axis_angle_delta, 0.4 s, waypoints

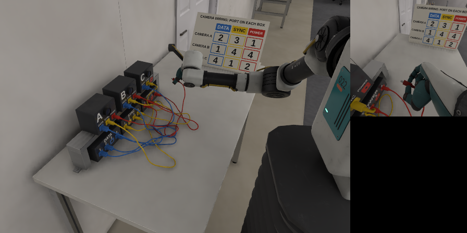R 452 -621 116, 51 -10 -85, -33 -94 -9, 1, tips 17 35 106, 19 57 108, 6 45 62, -10 43 56, -22 41 51. Base. Camera 336 402 722, 9 -78 -62, -99 -12 1

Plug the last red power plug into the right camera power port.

position: 5.5 2.6 0.7; rotation: 0.93 -0.27 0.26 8.4; gripper: 0.0; thumb: 0.2 0.6 -0.2; index: 0.1 -0.7 -0.3; middle: 0.0 0.0 0.0; ring: 0.0 0.0 0.0; little: 0.0 0.0 0.0
base: 0.0 0.0 0.0
